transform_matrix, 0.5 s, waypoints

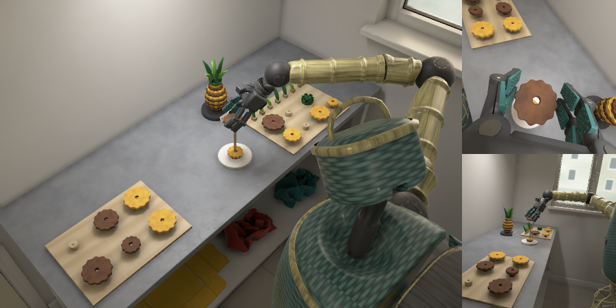R 702 -234 988, 38 53 -76, 81 -59 -1, 71. Base. Camera -132 499 1997, 51 -45 -73, -66 -75 -1
matrix: 0.455 0.805 0.381 0.702 0.607 -0.593 0.529 -0.234 0.652 -0.010 -0.758 0.988; gripper: 0.071
base: 0.000 0.000 0.000

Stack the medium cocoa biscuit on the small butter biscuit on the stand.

matrix: 0.457 0.804 0.380 0.702 0.608 -0.594 0.526 -0.243 0.649 -0.009 -0.761 0.987; gripper: 0.069
base: 0.000 0.000 -0.001
